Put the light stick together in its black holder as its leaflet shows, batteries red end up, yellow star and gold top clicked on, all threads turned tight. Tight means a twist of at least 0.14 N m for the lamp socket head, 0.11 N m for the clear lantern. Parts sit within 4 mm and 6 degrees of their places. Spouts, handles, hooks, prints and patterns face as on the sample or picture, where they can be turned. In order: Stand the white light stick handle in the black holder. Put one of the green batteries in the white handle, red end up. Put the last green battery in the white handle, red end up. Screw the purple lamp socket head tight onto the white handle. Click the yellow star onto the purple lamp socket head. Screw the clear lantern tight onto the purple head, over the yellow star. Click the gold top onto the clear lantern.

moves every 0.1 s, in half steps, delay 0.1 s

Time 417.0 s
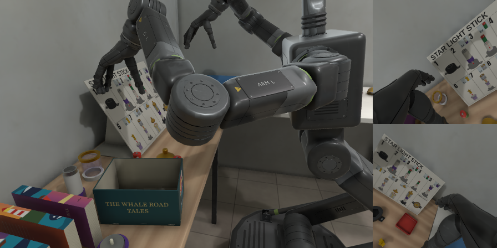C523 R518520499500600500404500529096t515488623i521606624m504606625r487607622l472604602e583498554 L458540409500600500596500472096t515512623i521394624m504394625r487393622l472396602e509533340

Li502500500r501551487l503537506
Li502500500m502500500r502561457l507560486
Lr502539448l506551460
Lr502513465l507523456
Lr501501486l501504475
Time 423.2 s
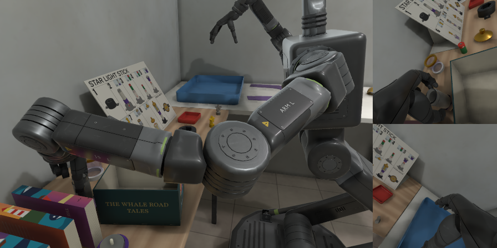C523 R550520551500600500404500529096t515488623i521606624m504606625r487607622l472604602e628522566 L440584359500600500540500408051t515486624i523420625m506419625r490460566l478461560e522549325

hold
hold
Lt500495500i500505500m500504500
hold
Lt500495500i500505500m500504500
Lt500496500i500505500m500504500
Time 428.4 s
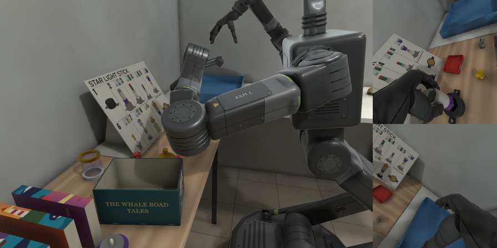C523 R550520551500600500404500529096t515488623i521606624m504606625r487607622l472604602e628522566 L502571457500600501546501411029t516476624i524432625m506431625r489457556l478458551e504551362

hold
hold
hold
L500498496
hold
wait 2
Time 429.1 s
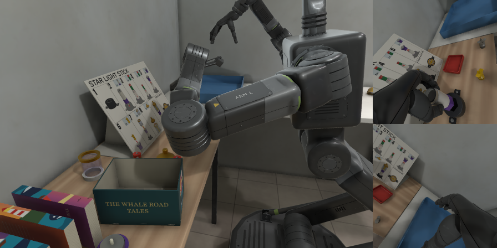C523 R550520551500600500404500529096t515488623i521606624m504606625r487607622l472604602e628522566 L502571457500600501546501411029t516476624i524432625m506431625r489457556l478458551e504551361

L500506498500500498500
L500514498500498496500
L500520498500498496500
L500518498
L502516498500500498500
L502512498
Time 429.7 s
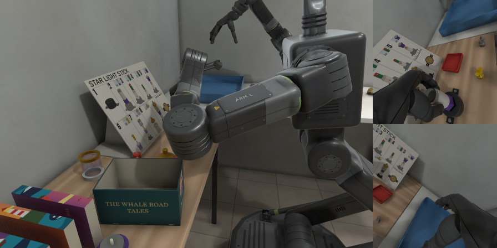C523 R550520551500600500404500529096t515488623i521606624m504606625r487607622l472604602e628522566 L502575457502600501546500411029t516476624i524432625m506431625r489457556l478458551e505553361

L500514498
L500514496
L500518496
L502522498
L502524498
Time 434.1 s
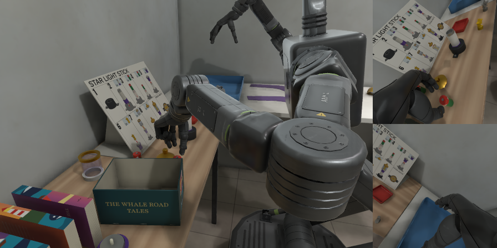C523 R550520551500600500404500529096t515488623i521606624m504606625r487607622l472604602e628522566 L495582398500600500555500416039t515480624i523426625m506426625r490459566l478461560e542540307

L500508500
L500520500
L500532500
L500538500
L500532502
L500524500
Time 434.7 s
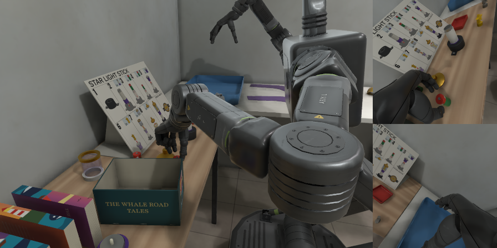C523 R550520551500600500404500529096t515488623i521606624m504606625r487607622l472604602e628522566 L495588398500600500555500416039t515480624i523426625m506426625r490459566l478461560e542542307

L500512500
hold
hold
hold
Lt500496500i500504500m500504500
hold
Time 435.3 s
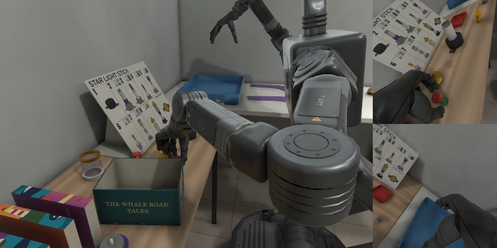C523 R550520551500600500404500529096t515488623i521606624m504606625r487607622l472604602e628522566 L495591398500600500555500416039t515480624i523426625m506426625r490459566l478461560e542543307

Lt500496500i500504500m500505500
Lt500497500i500504500m500504500
L500500498t500497500i500504500m500504500
Lt500497500i500504500m500504500
Lt500497500i500504500m500504500
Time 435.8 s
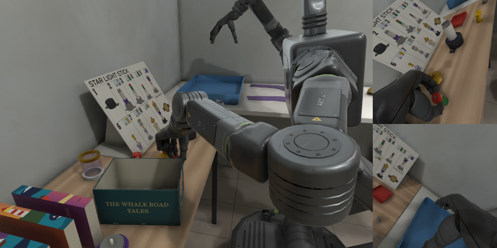C523 R550520551500600500404500529096t515488623i521606624m504606625r487607622l472604602e628522566 L495592398500600500555500416026t515474624i523433625m506433625r490459566l478461560e542543307

Lt500497500i500504500m500505500
Lt500496500i500504500m500505500
Lt499500500i501500500m501500500
Lt500492498i500503499m500502498r500500499l501500499
Lt501483495i499507498m499506497r500500497l501500497
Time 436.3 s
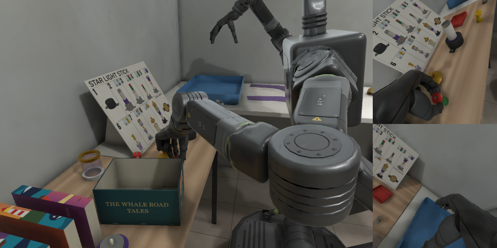C523 R550520551500600500404500529096t515488623i521606624m504606625r487607622l472604602e628522566 L495591398500600500555500416021t515473624i524437625m507437625r490459566l478461560e542543307

Lt502479493i498509497m499510496
Lt502481494i498510497r500500497l501500497
L500496500t502481494i498511496m500510496r500500497
L500494500l501500498
L500486500r500500497l500500498
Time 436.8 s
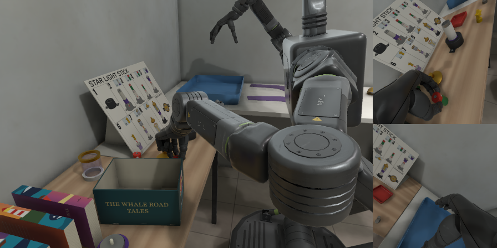C523 R550520551500600500404500529096t515488623i521606624m504606625r487607622l472604602e628523566 L495591398500600500555500416018t515470624i524438625m506438625r490460562l479461556e542543307

L500476500l500500498
L502458502
L502438508i498510497r500499497l500499498
L505424526
L508420552e442508540
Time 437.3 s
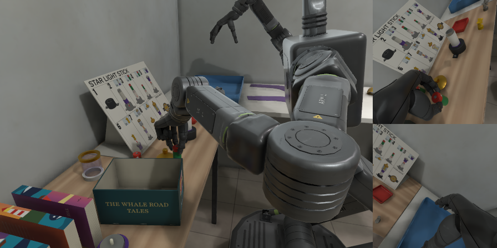C523 R550520551500600500404500529096t515488623i521606624m504606625r487607622l472604602e628522566 L495581400500600500555500416018t515470624i523438625m506438625r490459558l478460553e541541308

L509428574r500499499l500499499
L510444591500500502500
L512458599
L514460603r500499499l500499499
L516460603502500500500
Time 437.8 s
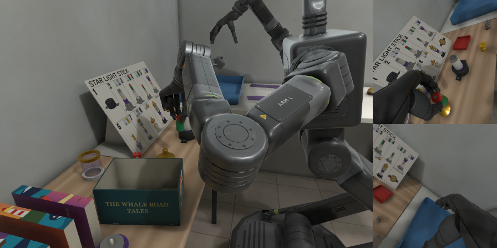C523 R550520551500600500404500529096t515488623i521606624m504606625r487607622l472604602e628522566 L498565422500600500555500416018t515470624i523437625m506438625r490458557l478459551e521546325

L516460601
L516462601
L514460601502500502500e453472610
L512476589
L511504569
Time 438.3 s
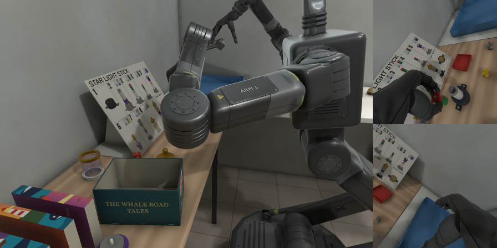C523 R550520551500600500404500529096t515488623i521606624m504606625r487607622l472604602e628522566 L501555449499600501555502416018t515470624i523437625m506438625r490458556l478458551e504543355

L508526540
L503532514
L502524500
hold
L502500498
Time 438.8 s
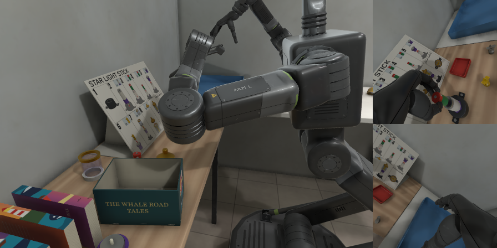C523 R550520551500600500404500529096t515488623i521606624m504606625r487607622l472604602e628522566 L502562457499600501555502416018t515470624i523437625m506438625r490458556l478458551e502545365

hold
hold
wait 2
L500498494
hold
hold
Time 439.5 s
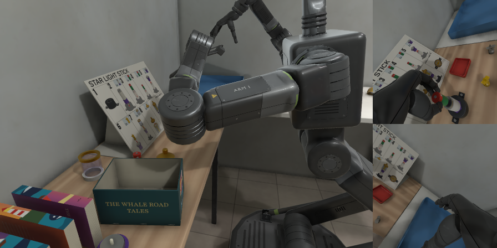C523 R550520551500600500404500529096t515488623i521606624m504606625r487607622l472604602e628522566 L502562457499600502555502416018t515470624i523437625m506438625r490458556l478458551e502545364

hold
L502506498502500498500
L500514498
L500516498
L500514498500498498500
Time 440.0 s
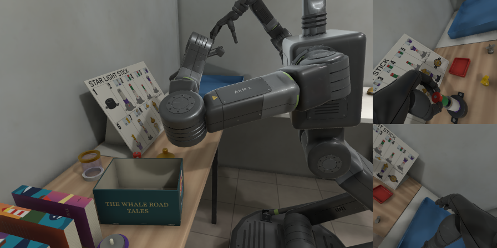C523 R550520551500600500404500529096t515488623i521606624m504606625r487607622l472604602e628522566 L502564457500600502555502416018t515470624i523437625m506438625r490458556l478458551e502547363

L502514498
L502518498500500500500
L502522498
L500526496
L500526496
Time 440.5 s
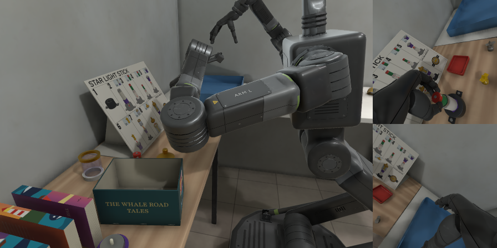C523 R550520551500600500404500529096t515488623i521606624m504606625r487607622l472604602e628522566 L502569457500600502555501417018t515470624i523437625m506438625r490458556l478458551e503550363

L502524498
L502512498
Lt503480494i499511497m500509497
hold
hold
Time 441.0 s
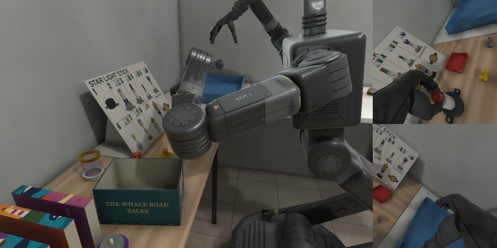C523 R550520551500600500404500529096t515488623i521606624m504606625r487607622l472604602e628522566 L502574457500600502555502417017t516470624i524438625m506438625r490458556l478458551e504552361

Lt502485495i498508497m499507497
L502498498500498500500t500495499i499503499m500502499
Lt500501500i500499500m500499500
L500496498t500501500i500499500
L500496498500498500500t500501500i500498500m500498500
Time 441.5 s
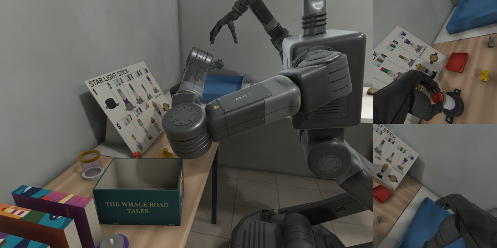C523 R550520551500600500404500529096t515488623i521606624m504606625r487607622l472604602e628522566 L502574457500600502556502417021t516472624i524436626m506437625r490458556l478458551e504552362

L500492498t500499500i500501500m500500499
L502482498t500503500i500496500m500496500r500501502l500501501
L502470496502498500500t499508500i500491500m500490501r500503503l501503503
L496452492502496500500i500491500r500501506l501502506
L491442484500492500500m500494500r500501504l501501503
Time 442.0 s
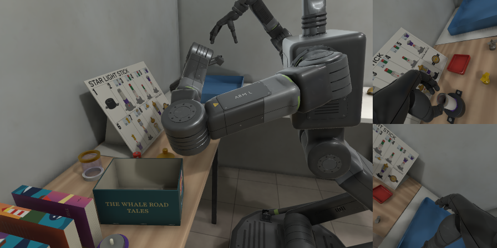C523 R550520551500600500404500529096t515488623i521606624m504606625r487607622l472604602e628522566 L502569457500600503557502418033t515478624i524429626m506429625r490460558l478460553e504551362

L476460465498480500500r500500503l500500502
L460490446498470500500r500500502l500500502e506486460
L455508436500466500500r500500502e512496448
L453512434500464500500r500500502
L455514436498464498500r500500502l500500502
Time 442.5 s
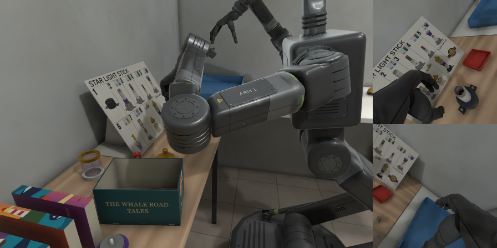C523 R550520551500600500404500529096t515488623i521606624m504606625r487607622l472604602e628522566 L493564445500600502574501433039t515481624i524426626m506426625r490460564l478460557e504546356

L455514436498464500500r500500502
L455516436498466500500
L455514436500466500500
L455514436500464500500
L453514436498464500500
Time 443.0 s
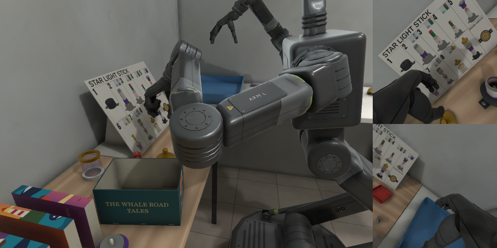C523 R550520551500600500404500529096t515488623i521606624m504606625r487607622l472604602e628522566 L481568429500600502592500461039t515481624i524426626m506426625r490460566l478460559e509547345

L455514438498466500500
L455514438498466500500e513496473
L455514436498464502500e513494475
L457514438500466502500
L464528450500472500500
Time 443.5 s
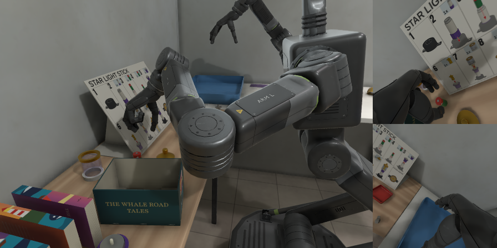C523 R550520551500600500404500529096t515488623i521606624m504606625r487607622l472604602e628522566 L468573412500600500600500493039t515481624i524426626m506426625r490460566l478460559e513547337

L474538463500478500500
L487538479
L496530492498496502500
L500516496
hold
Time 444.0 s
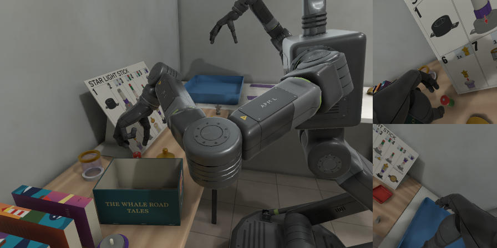C523 R550520551500600500404500529096t515488623i521606624m504606625r487607622l472604602e628522566 L463582405500600500600500506039t515481624i524426626m506426625r490460566l478460559e515550334

L502498498
hold
hold
hold
L502498500
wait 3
L500508500
L500520500
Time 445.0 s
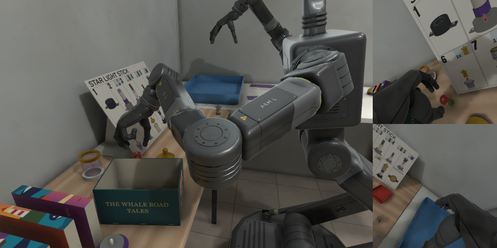C523 R550520551500600500404500529096t515488623i521606624m504606625r487607622l472604602e628522566 L463582405500600500600500506039t515481624i524426626m506426625r490460566l478460559e515550334

L500532500
L500536500
L500532500502500500500
L502524498
L502512498
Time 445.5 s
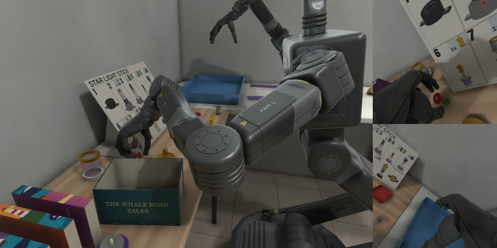C523 R550520551500600500404500529096t515488623i521606624m504606625r487607622l472604602e628522566 L463590406500600500600500506039t515481624i524426626m506426625r490460566l478460559e517554334

hold
hold
Lt500497500i499504500m500502500
Lt500495500i499506500m500505500
Li500506500
Lt500496500i500506500m500505500
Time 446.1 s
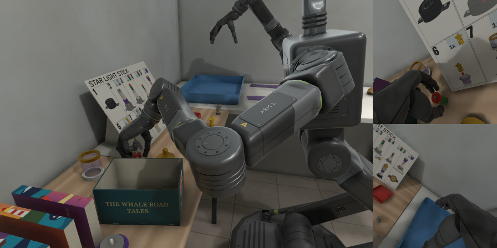C523 R550520551500600500404500529096t515488623i521606624m504606625r487607622l472604602e628522566 L463592406500600500600500506032t515477624i523431626m506429625r490460566l478460559e517555334

Lt500496500i500506500m500505500
Lt500496500i500506500m500505500
Lt500496500i500506500m500505500
Lt500501500i500501499m500505500
Lt500501500m500502500
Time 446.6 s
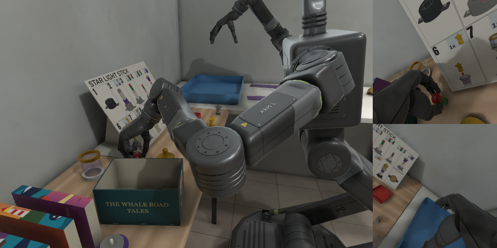C523 R550520551500600500404500529096t515488623i521606624m504606625r487607622l472604602e628522566 L463592406500600500600500506021t515473625i524438626m506436625r490460566l478460559e517554334

Lt501491498i499506499m500502499l501500500
Lt501483496i499509498m500504498r500500497l501500498
Lt501485496
Lt501484496i499508497m500506497r500500497l501500497
L500496498t502485496i498508497r500500497
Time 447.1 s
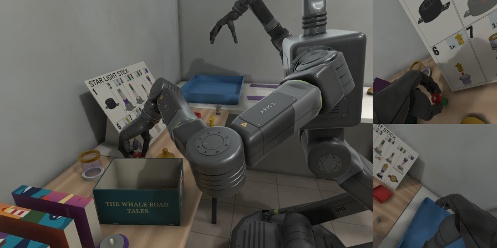C523 R550520551500600500404500529096t515488623i521606624m504606625r487607622l472604602e628522566 L463592406500600500600500506018t515472624i524440626m506437625r490460563l479460557e517554334

L500492498l500500498
L500480498t502484495i498508497r500500497l500500498
L504466500i498509497m499507497l500500498
L511448513500504500500t502483495r500500497l500499498e488478507
L523436527500508500500t503483495i498510497l500499498e481474515
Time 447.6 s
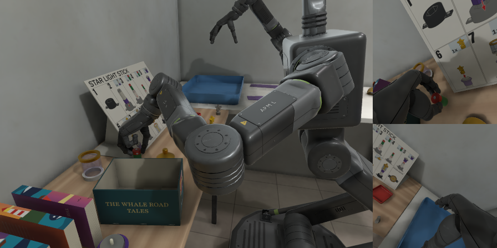C523 R550520551500600500404500529096t515488623i521606624m504606625r487607622l472604602e628522566 L463587406500600500600500506018t515471624i524440625m506437625r491460559l479460554e516553334

L540438550500514500500t503481494i498511496m500509497r499499498l500499498e475480527
L555446568500520500500t503480494i498512496
L563452577500524500500r500499499l500499499
L565452579500524502500r500498499
L563452579500524502500
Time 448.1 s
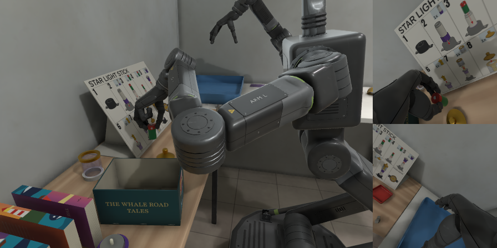C523 R550520551500600500404500529096t515488623i521606624m504606625r487607622l472604602e628523566 L476572422499600500599501489017t515471624i524440625m506438625r490459557l478459551e510549343

L563452579502524500500e469466563
L565452579502524500500e470436557
L565452579500524500500e473426559
L565452579500524500500e479426565
L561456575500524500500e485442567
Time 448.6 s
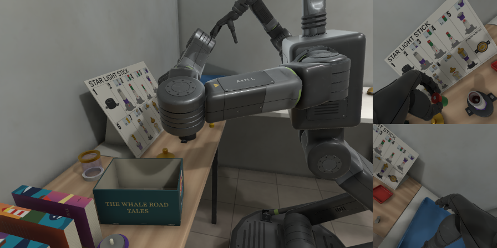C523 R550520551500600500404500529096t515488623i521606624m504606625r487607622l472604602e628522566 L492560444498600500595502468017t515471624i524440625m506438625r490458556l478458551e502537359

L551482562502520500500e491476560
L540510548502514500500e494502546
L521526525502508500500
L508528506
L502518498
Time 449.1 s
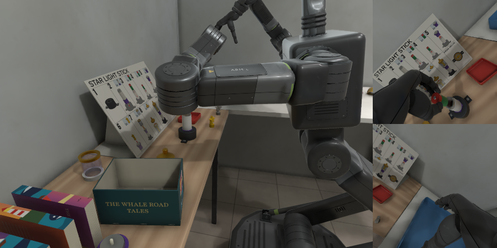C523 R550520551500600500404500529096t515488623i521606624m504606625r487607622l472604602e627523566 L502560457498600501589502455017t515471624i524440625m506438625r490458556l478458551e499531373

L502506496500500500500
hold
hold
L498506500502500498500
L498512502
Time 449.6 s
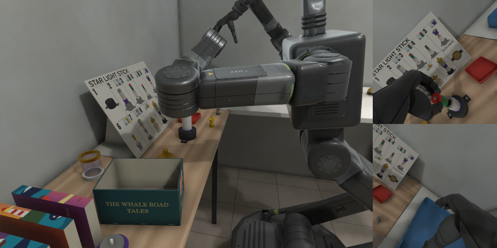C523 R550520551500600500404500529096t515488623i521606624m504606625r487607622l472604602e628522566 L502562457498600501589502455017t515471624i524440625m506438625r490458556l478458551e499533372

L498510500
hold
hold
L502496498
Lt501480493i498512495r500499500
hold
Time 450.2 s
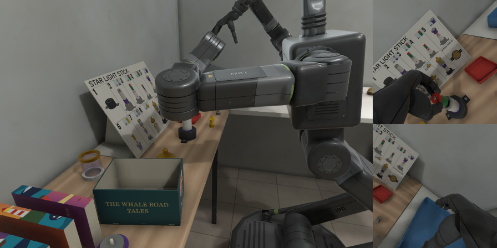C523 R550520551500600500404500529096t515488623i521606624m504606625r487607622l472604602e627523566 L502564458499600502589502455017t515471624i524440625m506438625r490458556l478458551e500535372

L502500498
L502506498
L502512498
L502516498502498502500
L502520498
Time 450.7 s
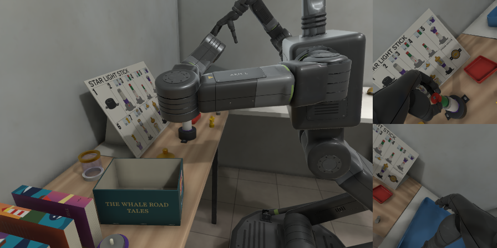C523 R550520551500600500404500529096t515488623i521606624m504606625r487607622l472604602e627523566 L502566458499600502589502455017t514471624i524441625m506437625r490457556l478458551e500535372

L502526496500500500500
L500528496t503480494
L500526498
L502518498
hold
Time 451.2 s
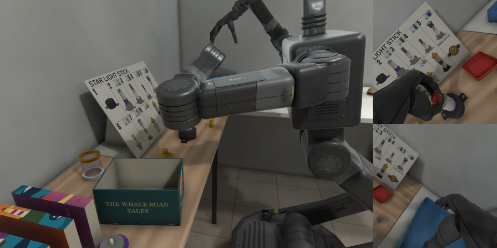C523 R550520551500600500404500529096t515488623i521606624m504606625r487607622l472604602e627523566 L502573458499600502590502456017t514471624i524441625m506437625r490457556l478458551e500540371

hold
Lt503484496i498509497m500507497
L500498498500498500500t501495499i499503499m500502499
Lt500501500i500499500m500499500
L500496498500498500500i500499500m500498500
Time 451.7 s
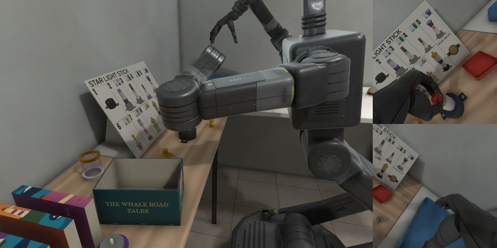C523 R550520551500600500404500529096t515488623i521606624m504606625r487607622l472604602e627522566 L502574458499600502590502456019t514473624i524440625m506437625r490457556l478458551e500540371

Lt500501500i500498500m500498500
L502492498502498500500t500499500i500500499m499500500
L502480498t500503500i500497500m500497500
L500466496t500508500i500489500m500491500r500500503l500500502
L497448486500496500500t501513500i500483501m501486500r500500504l500501503e498466498
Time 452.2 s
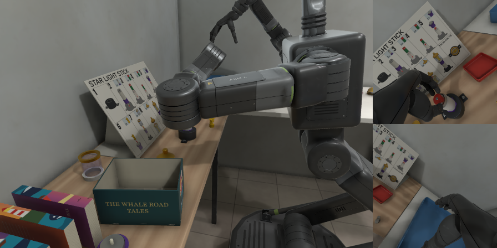C523 R550520551500600500404500529096t515488623i521606624m504606625r487607622l472604602e627523566 L502571458499600503590502458025t514475624i524437625m506434625r490457556l478458551e500540372

L493438470500490500500t501516500i500481500m500484500r500501504l501503504
L487456439500480500500t501517500i500482500m500483500r500501503l501502505e504458458
L480482411500472498500t500510500r500503504l500500503e511458430
L476494397500468498500r500502504l500500503e518454411
L477498395500466498500e524468415
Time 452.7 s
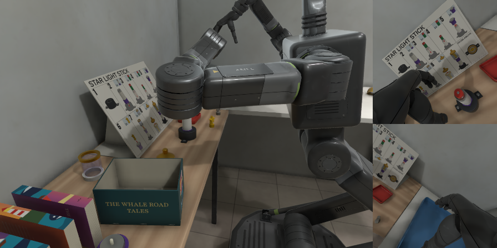C523 R550520551500600500404500529096t515488623i521606624m504606625r487607622l472604602e628522566 L498561443499600502596502473071t515496625i524411625m506410625r490460563l478460557e501530363

L476498397498466500500r500500502
L476500399498468498500l500500501
L474500397498468498500
L474500397500466500500
L474498397500466500500
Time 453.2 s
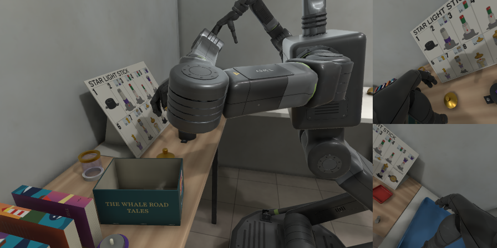C523 R550520551500600500404500529096t515488623i521606624m504606625r487607622l472604602e628522566 L492562416499600502600501503072t515497624i524410625m506410625r490460566l478461559e509527340

L476498397498466500500e547498430
L474500397498466500500e551496432
L476500399500466500500
L474498399500466498500
L474498399498468498500
